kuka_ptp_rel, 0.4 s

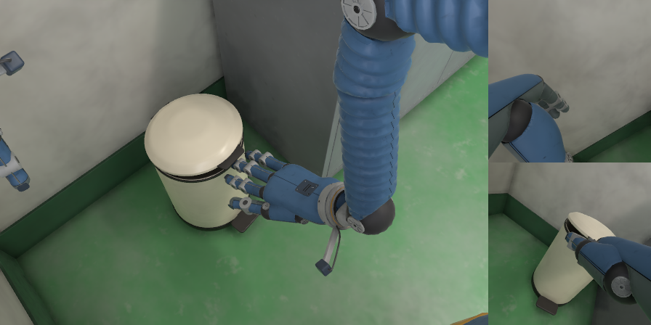R joints 69 0 4 87 -4 60 -7, 506 -212 325, 10 2 -100, 99 12 10, 42, tips 92 165 119, 46 224 161, 8 243 164, -30 231 155. L joints 119 1 15 92 54 18 -56, 789 155 747, 0 0 -100, -100 0 0, 154, tips 26 17 196, 37 -167 198, 7 -168 200, -22 -169 194. Torso joints 190. Camera 221 75 1340, 40 -27 -88, -65 -76 -6

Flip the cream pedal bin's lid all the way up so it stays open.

R: PTP_REL {A1 11.34, A2 -0.09, A3 0.48, A4 10.78, A5 1.38, A6 -0.52, A7 -0.56}
R: GRIP(43.9)
R: SET_middle({middle_x -0.1, middle_y 1.1, middle_z -0.6})
